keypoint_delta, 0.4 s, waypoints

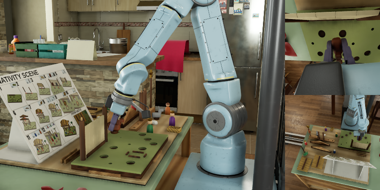R -97 328 1038, -34 94 4, 12 0 99, 21. Base. Camera 446, 0 21 98, 100 0 0

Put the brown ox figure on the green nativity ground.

R476537455500500522506500502 B500501500
